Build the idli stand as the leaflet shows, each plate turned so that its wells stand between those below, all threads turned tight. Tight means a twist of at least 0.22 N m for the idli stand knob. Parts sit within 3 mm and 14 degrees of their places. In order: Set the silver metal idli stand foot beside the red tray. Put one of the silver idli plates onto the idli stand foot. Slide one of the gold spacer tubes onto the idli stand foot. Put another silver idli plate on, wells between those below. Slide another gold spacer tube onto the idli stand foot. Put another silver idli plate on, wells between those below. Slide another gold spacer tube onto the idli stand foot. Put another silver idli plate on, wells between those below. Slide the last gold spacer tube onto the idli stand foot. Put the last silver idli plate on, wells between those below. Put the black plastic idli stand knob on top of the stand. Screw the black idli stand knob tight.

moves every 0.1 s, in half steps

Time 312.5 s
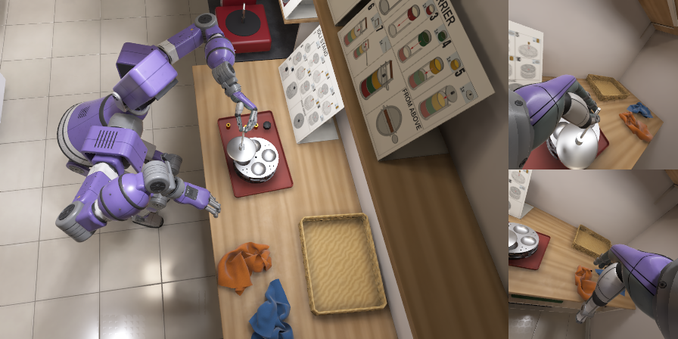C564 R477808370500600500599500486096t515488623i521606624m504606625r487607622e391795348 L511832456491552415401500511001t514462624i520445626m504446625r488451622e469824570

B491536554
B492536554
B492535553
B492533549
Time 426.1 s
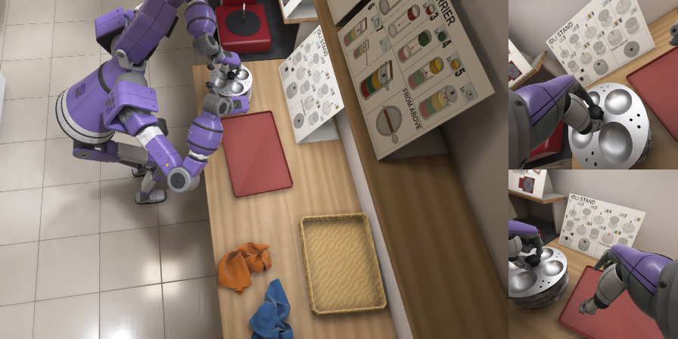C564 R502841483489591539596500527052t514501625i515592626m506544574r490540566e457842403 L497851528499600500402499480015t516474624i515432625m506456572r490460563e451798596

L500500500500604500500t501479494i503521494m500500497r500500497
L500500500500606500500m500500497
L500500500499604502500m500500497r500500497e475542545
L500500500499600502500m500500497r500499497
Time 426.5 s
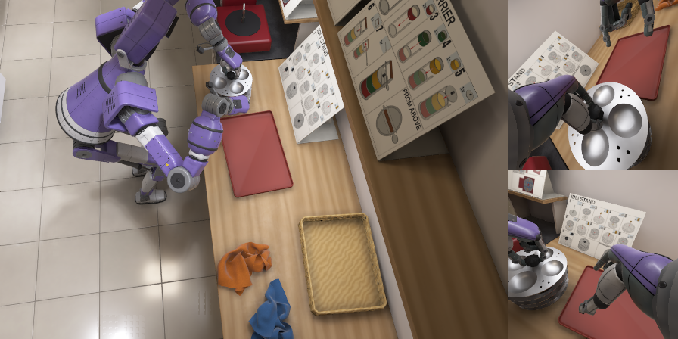C564 R503841483489591539596500527052t514501625i515592626m506544574r490540566e457843403 L497851528499600501416499555014t516473624i516432625m507456568r490460560e444806609

L500500500497598500500
L500500500497600500500m500500497r500499498
L500500500500600500500
L500500500500602500500e546532452
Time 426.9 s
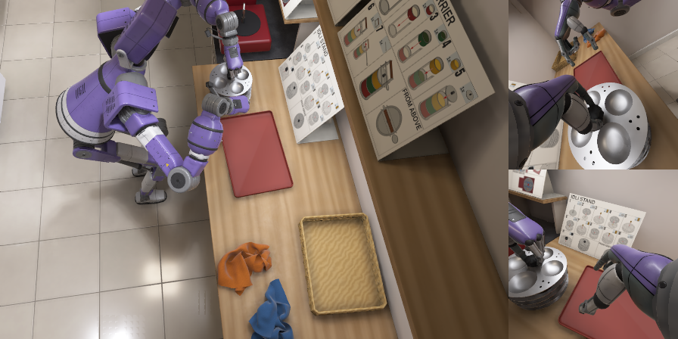C564 R503841483489591539596500527052t514501625i515592626m506544574r490540566e457843403 L497851528500600501475499597014t515473624i516432625m507456565r490459557e448817607

L500500500500606500500m500499498r500499499
L498500499500606500500
L498500499501604498500e552500413
L498500499501602498500t501483495i502518494r500499499
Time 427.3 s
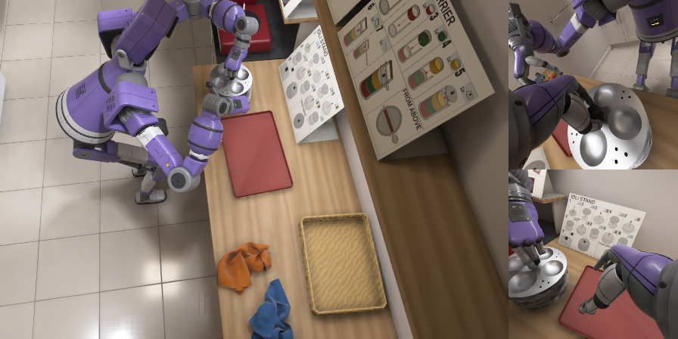C564 R503841483489591539596500527052t514501625i515592626m506544574r490540566e457843403 L497851528500600499551500586015t515474624i516432625m507455563r490458556e458820592

L498500499503570500500t501492498i501507498
L498498499503530500500t501500500i500499500r500501500
L500496500t499500500i500498501r500501501
L500496500t499500500i500498500
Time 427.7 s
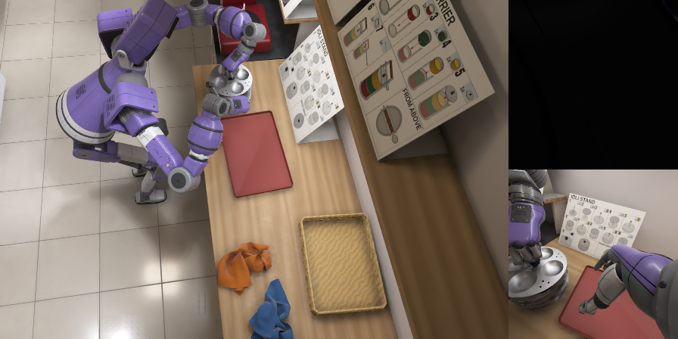C564 R503841483489591539596500527052t514501625i515592626m506544574r490540566e458843403 L497850528500600499576500565018t516476625i515430626m507455563r490458556e462820583

L500496500t499501500i500498500
L500496500501496498500t500504500i500496500m500500501
L500498500500464500500t500507499i500494500m500501505r500501504e483496535
L500500500500422500500m500502507r500501505
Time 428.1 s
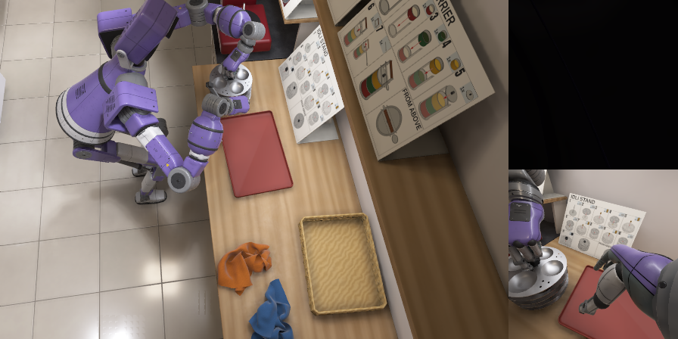C564 R503841482489591539596500527052t514501625i515592626m506544574r490540566e457842403 L497850528500600500568500573024t515480624i515426626m507455564r490458557e461819586

L500500503500400500500t500503500m500502508r500501506e454498589
L500502503500394500500m500500506r500501505
L502498501498394499500r500501504
Re501500498 L500498500498396499500m500499502e447470563
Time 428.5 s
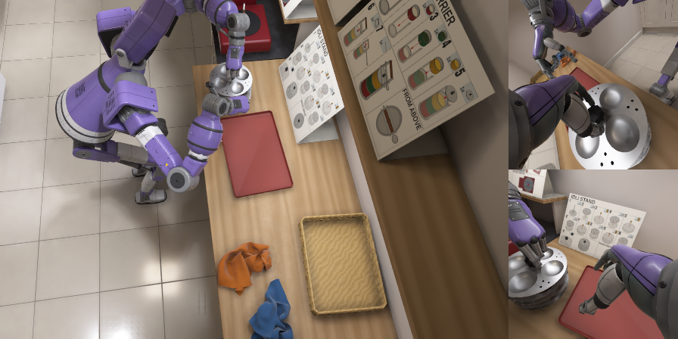C564 R503841483489591539596500527052t514501625i515592626m506544574r490540566e457842403 L497850528500600502498498600028t515483624i515424625m507457573r490460564e451818603

L500498500497398500500
L500498500497402500500
L500498500498404499500
L500500500500402497500r500500501e487442494
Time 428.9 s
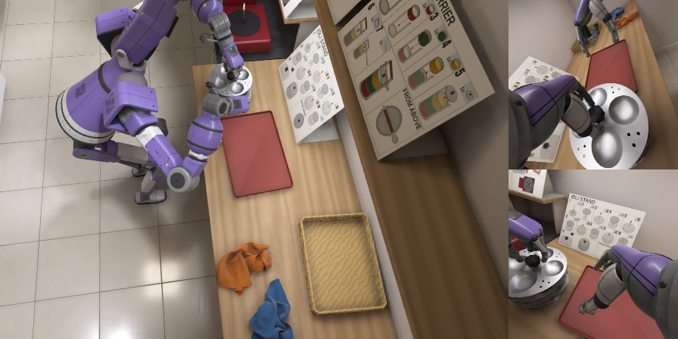C564 R503841483489591539596500527052t514501625i515592626m506544574r490540566e457842402 L497849528499600501431498572028t515483624i515424625m507456574r490460565e444808610

L500500500498402499500
L500498500498400499500
L500498500500398500500
L501498498500394500500e536452420
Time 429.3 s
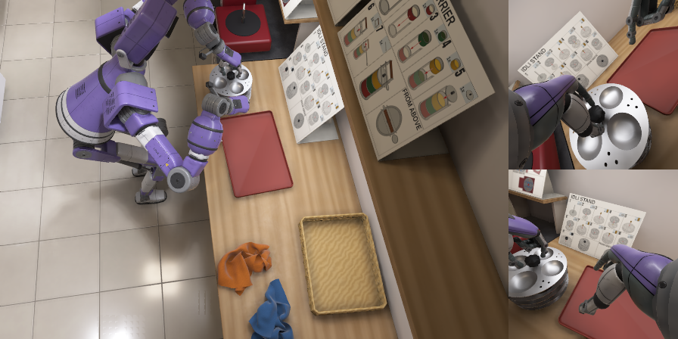C564 R503841483489591539596500527052t514501625i515592626m506544574r490540566e457842403 L497849529499600500400499506028t515483624i516424625m507456574r490460566e447798602

L501500498501392498500
L500500500503394500500e538468406
L499500502502416501500
L498500499502456501500
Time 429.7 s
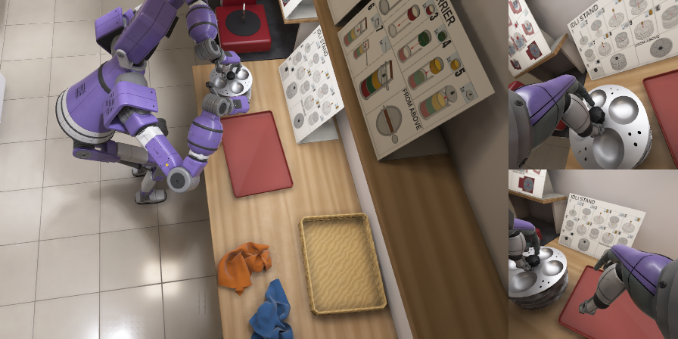C564 R503841482489591539596500527052t514501625i515592626m506544574r490540566e457842403 L498849528500600499422500437028t515483624i516424625m507456574r490460566e454791584

hold
L499500502
hold
hold
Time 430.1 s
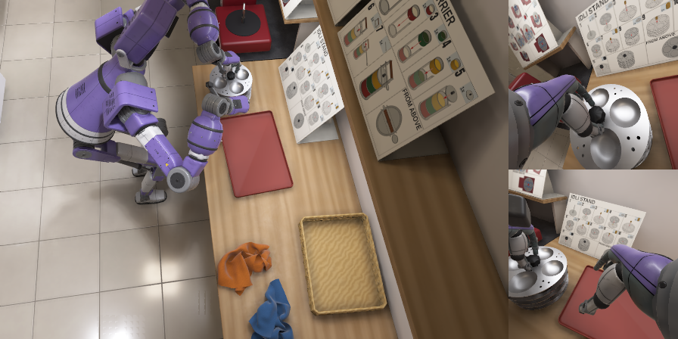C564 R503841483489591539596500527052t514501625i515592626m506544574r490540566e457842402 L497849529500600500426500433028t515483624i516424625m507456574r490460566e454791582

hold
hold
L500500500500534500500
L501500498500568500500e479508553
L500500500500578500500
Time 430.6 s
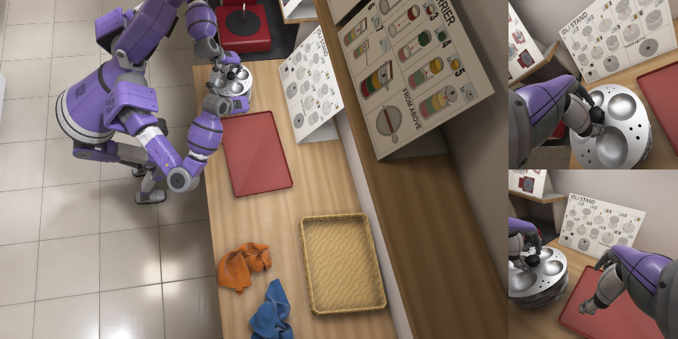C564 R503841483489591539596500527052t514501625i515592626m506544574r490540566e457842402 L497849528499600500408500460028t515483624i516424625m507456574r490460566e452792588

L500500500500576500500t500497500i500503500
L500502500500548500500t500495500i500505500
Lt500495500
Lt500495500i500505500
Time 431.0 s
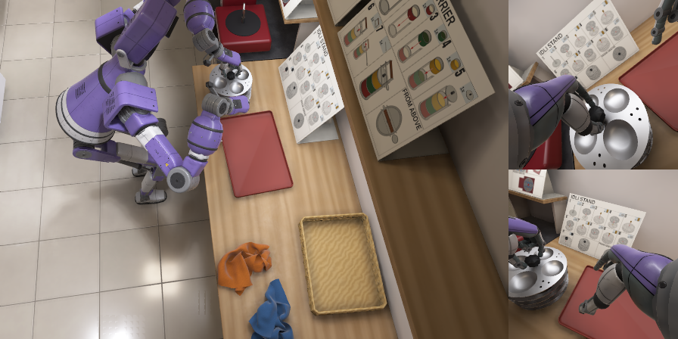C564 R503841483489591539596500527052t514501625i515592626m506544574r490540566e457842402 L497849528500600501401500487021t515478625i516428626m507456574r490460566e449795597

L498502499t500496500i500505500
Lt500496500i500505500
Lt500495500i500501500
L500504500t500496499i500505499
L500508500500506500500t501488497i501513497m500500498r500499498
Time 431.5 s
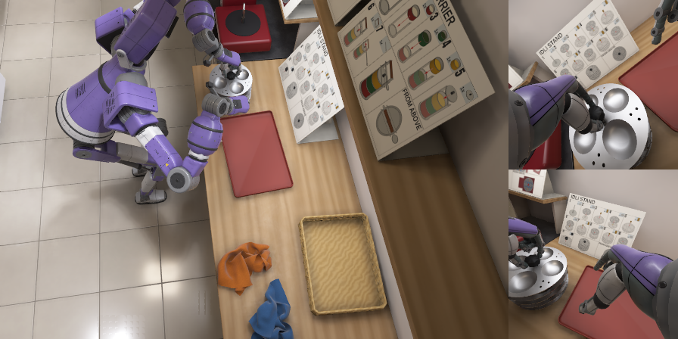C564 R503841483489591539596500527052t514501625i515592626m506544574r490540566e457842403 L497850528500600500401500487017t515475625i515431626m507456574r490460566e449796597

L500508500500540500500t501481495i502520494m500500497r500500497e484514531
L500506500499578502500t502479494i503521493m500500497r500500497e471530556
L499504502499596502500t502479494i504522493m500500497r500500497
L499504502500598500500m500500497r500500497
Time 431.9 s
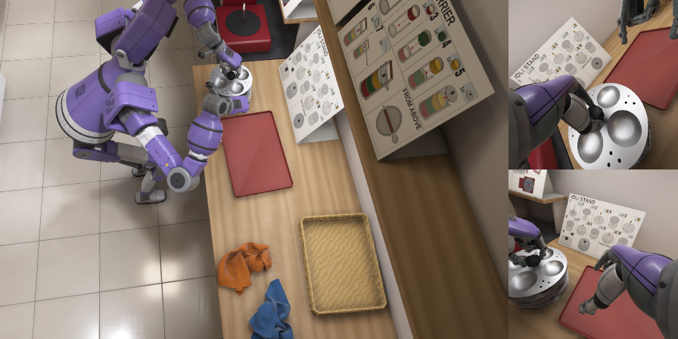C564 R502841483489591539596500527052t514501625i515592626m506544574r490540566e457842403 L497850528499600501406499533014t516474624i515433625m507456570r490460563e444801606

L500504500500598500500t501479494m500500497r500500497
L500504500499598502500m500500497r500500497
L500504500499600502500e514548499
L500504500500598500500m500500497r500499497
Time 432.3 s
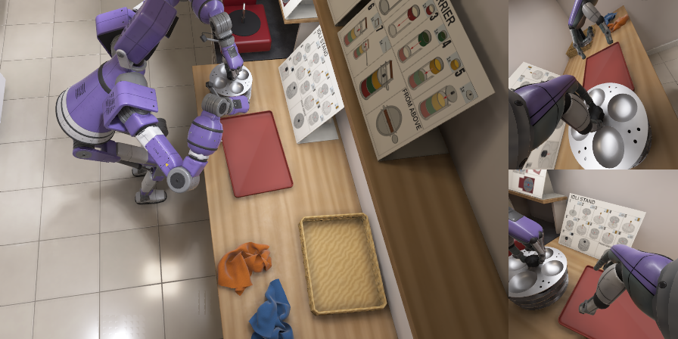C564 R503841483489591539596500527052t514501625i515592626m506544574r490540566e457842402 L497850528500600501452499588014t515474624i516433625m507456567r490460559e445811609

L500504500500598500500
L500504500499600502500
L500504500499600502500m500499498r500499499e547520438
L500504500502600501500
